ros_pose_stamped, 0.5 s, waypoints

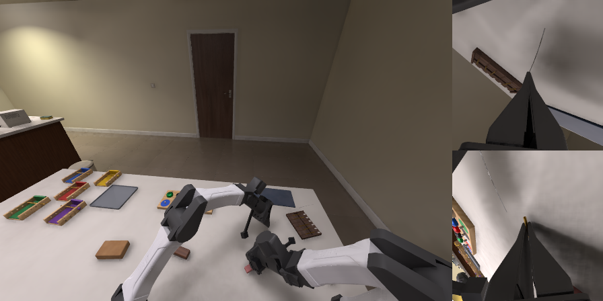R 312 -109 12, 58 44 -69, -53 -44 -72, 3. L 381 -162 35, 6 -69 -72, 74 51 -43, 0. Camera -69 5 672, 87 5 -48, 5 -100 0
right_pose: {position: {x: 0.3125, y: -0.1087, z: 0.0123}, orientation: {x: -0.829, y: 0.398, z: -0.181, w: 0.350}}
right_gripper: {position: 0.0027}
left_pose: {position: {x: 0.3812, y: -0.1621, z: 0.0353}, orientation: {x: 0.368, y: 0.851, z: -0.329, w: 0.180}}
left_gripper: {position: 0.0000}

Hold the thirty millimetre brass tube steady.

right_pose: {position: {x: 0.3234, y: -0.1080, z: 0.0134}, orientation: {x: -0.819, y: 0.402, z: -0.192, w: 0.363}}
right_gripper: {position: 0.0015}
left_pose: {position: {x: 0.3813, y: -0.1621, z: 0.0352}, orientation: {x: 0.368, y: 0.851, z: -0.328, w: 0.180}}
